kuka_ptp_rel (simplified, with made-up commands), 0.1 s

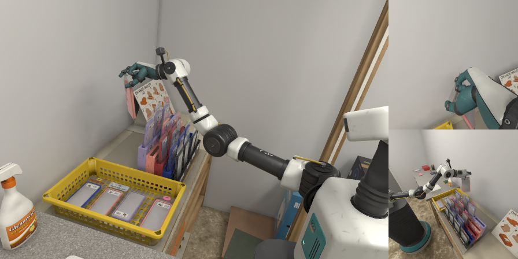R joints 84 32 53 24 -67 39, 701 -530 1319, 70 36 -61, 61 -75 26, 40, tips 14 19 124, 21 42 63, 3 106 125, -10 38 59, -21 38 54. Torso joints 341. Base. Camera 380 444 1650, 2 -89 -45, -99 -9 13

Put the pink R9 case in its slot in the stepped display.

PTP_REL {A1 1.22, A2 0.76, A3 -0.85, A4 -1.25, A5 1.76, A6 0.68}
GRIP(25.8)
